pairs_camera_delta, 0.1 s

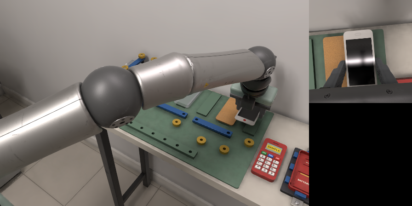R 290 20 776, 24 50 83, 82 35 -45, 57. Base. Camera 1439, -4 -75 -66

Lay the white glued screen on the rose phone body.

position x=-42 y=-31 z=+9 rotation rx=+0.0 ry=-0.1 rz=+0.0 grip=-8 | base forward=+0 left=+0 turn_left=+0.0
